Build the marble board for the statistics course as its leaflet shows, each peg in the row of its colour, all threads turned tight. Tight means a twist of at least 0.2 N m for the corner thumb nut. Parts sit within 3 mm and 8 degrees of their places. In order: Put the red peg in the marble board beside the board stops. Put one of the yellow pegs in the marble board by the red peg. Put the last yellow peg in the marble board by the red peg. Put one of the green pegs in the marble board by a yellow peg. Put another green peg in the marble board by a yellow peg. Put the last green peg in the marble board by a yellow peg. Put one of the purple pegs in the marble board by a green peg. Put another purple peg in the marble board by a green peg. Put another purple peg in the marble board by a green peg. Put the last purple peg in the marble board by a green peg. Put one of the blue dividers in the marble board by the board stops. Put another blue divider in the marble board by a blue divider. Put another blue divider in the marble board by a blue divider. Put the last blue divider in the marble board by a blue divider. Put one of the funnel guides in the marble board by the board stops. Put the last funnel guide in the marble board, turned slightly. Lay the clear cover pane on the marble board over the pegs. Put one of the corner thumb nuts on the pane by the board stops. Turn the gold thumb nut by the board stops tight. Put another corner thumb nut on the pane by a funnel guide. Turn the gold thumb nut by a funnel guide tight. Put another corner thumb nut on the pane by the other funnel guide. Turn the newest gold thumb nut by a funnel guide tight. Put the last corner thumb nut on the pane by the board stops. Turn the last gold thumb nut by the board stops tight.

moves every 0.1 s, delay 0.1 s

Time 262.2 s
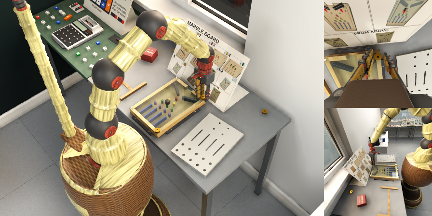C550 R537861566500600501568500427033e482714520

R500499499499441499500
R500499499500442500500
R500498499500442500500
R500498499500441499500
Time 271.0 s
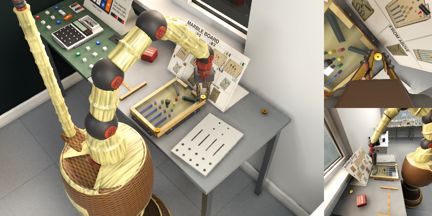C550 R536862566500600501600500499023e482714521

R500498499500540501500
R500498499500548501493
R500498499500549500504
R500498499501549500500
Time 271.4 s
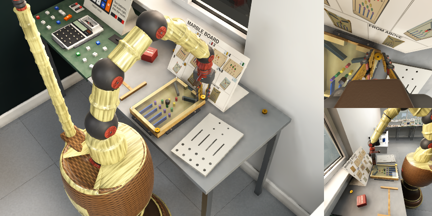C550 R537862566500600500578500438023e482714521

R500498499501549500500
R500498499501549500500
R500498499501547501500
R500498499501539501500
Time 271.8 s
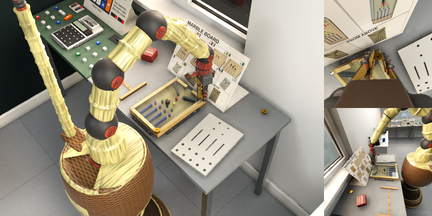C550 R537862566500600500524500403023e482714521

R500498499501530500500
R500498499501526500500
R500498499501525500500
R500498499501525500500
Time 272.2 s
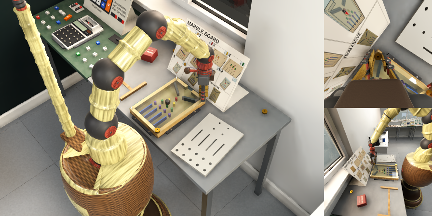C550 R537862566500600500478500402023e483714521

R500498499501525500500
R500498499501525500500
R500498499500525500500
R500498500500519500500
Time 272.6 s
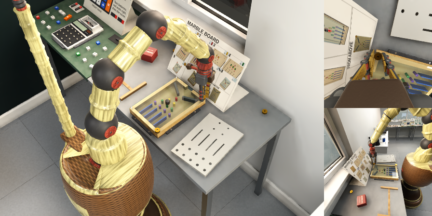C550 R537862566500600500444500417023e482714521

R500498500501512500500
R500498499500500500500
hold
hold
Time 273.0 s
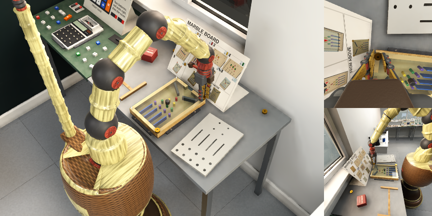C550 R537862566500600500435500424023e483714521

hold
hold
R499498499500499500518
hold
R499497499
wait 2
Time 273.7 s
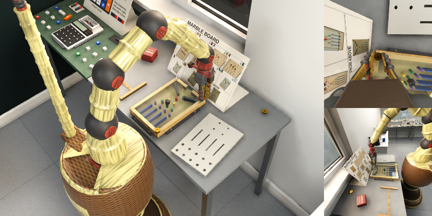C550 R537862566500600500436500423024e483714521

hold
R500498499
R500497499
R500495499
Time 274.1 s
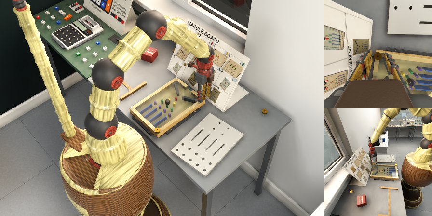C550 R537861566500600500436500423041e482714521

R500491499
R500486498500499500500
R502482496500498500500
R509484488500493500500
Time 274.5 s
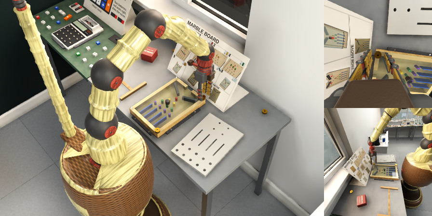C550 R537856566500600500437500422041e480711519

R517489478500487500500
R527495466500480500500
R536498459500475500500
R544499460500472500500
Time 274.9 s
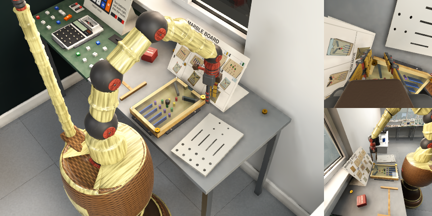C550 R548854553500600500461500408041e485710512

R550498466500470500500
R555498477499470499500
R558499488499471499500
R560499500499470499500
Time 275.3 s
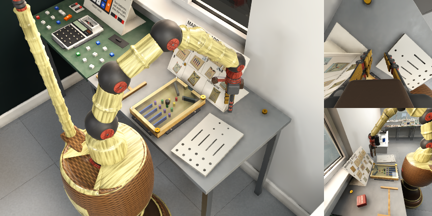C550 R569853543499600500500500400041e495715508

R560499506500470499500
R559498510500471498500
R557499510500472498500
R549504509500475498500
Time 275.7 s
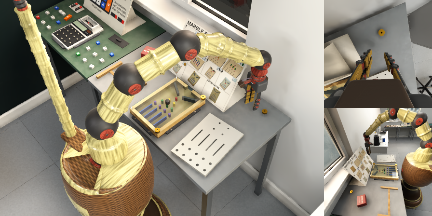C550 R596854545499600500543501410041e510729510

R538511508500480498500
R522518506500488499500
R510523503500494499500
R502520501
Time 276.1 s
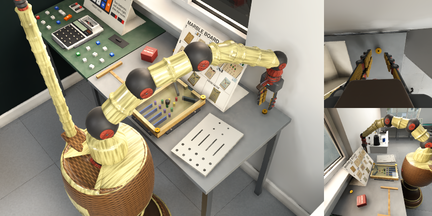C550 R611862548499600500565501424041e522747513

R499513501
R498505501
R498502500
hold
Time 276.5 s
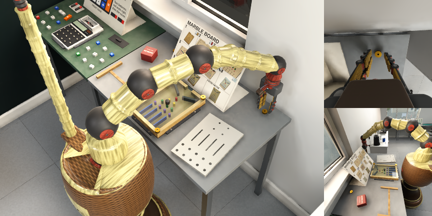C550 R611866548500600500565500424041e523749513

hold
hold
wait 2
R497498501
hold
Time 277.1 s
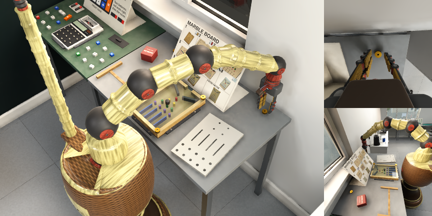C550 R611866548500600500565500424041e523749513

hold
R498497500
hold
hold
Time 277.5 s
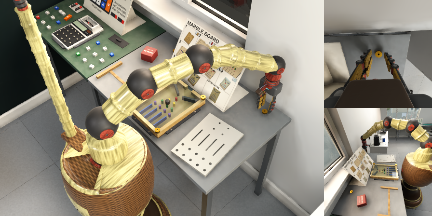C550 R610866549500600500565500424041e523749514

R499505499
R500511497
R500512497
R500507499
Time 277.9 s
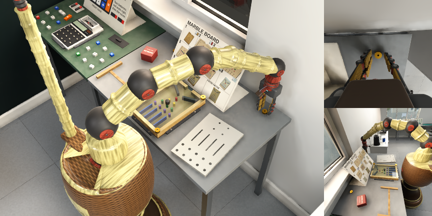C550 R611870548499600500565500424041e523751514

hold
R498498500
hold
hold
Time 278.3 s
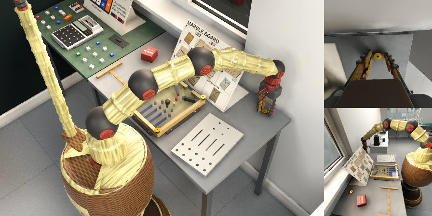C550 R611871548500600500565500424041e524752514

R499498500500500499460
hold
hold
hold
hold
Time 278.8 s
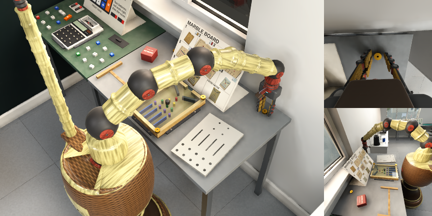C550 R611871548500600500565500424039e524752514

hold
hold
hold
hold
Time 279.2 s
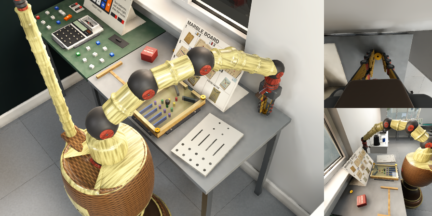C550 R611871548500600500565500424023e524752514

hold
R499497500
R499491500
R498483500
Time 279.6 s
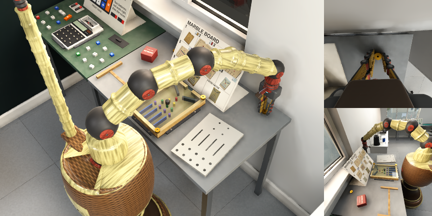C550 R611871548500600500565500424022e524752514

R496471499
R492463497
R482462492
R467470486500500501500
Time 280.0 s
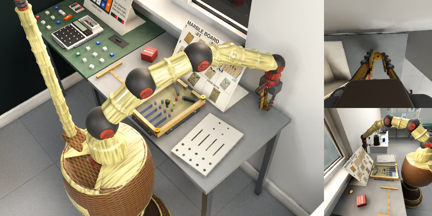C550 R610861547501600500565499424022e521744512

R453482481
R442492479
R435498486
R434498498
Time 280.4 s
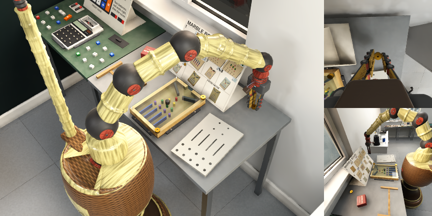C550 R587853539501600501565500424022e504721506

R436499515
R440499529
R446499540
R450499547
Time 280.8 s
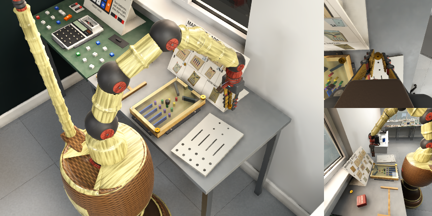C550 R560853547501600500565499424022e489713511

R451499549
R451498549
R452498549
R453498549
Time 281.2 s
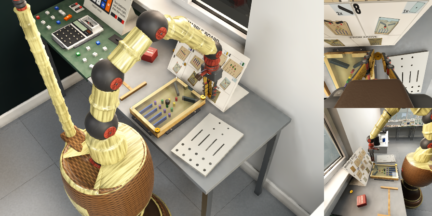C550 R542853565501600499565499424022e482711518

R452499549
R452499549
R454498548
R457498546
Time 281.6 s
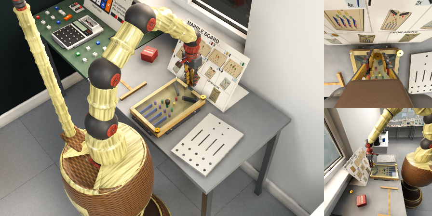C550 R521853586501600499565499424022e472711528

R464499537
R474501526
R486503514
R495506506
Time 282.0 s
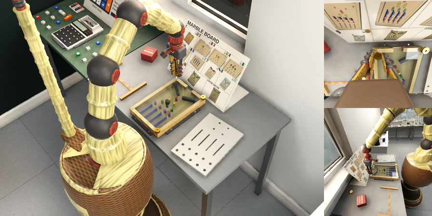C550 R505853602501600499565499424022e465713536

R499507501
R500505500
R500502499
R500501499
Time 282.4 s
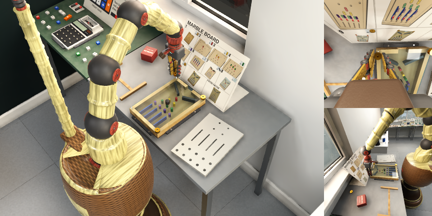C550 R504856604500600500565500424022e465715538

hold
R500499499
hold
hold
hold
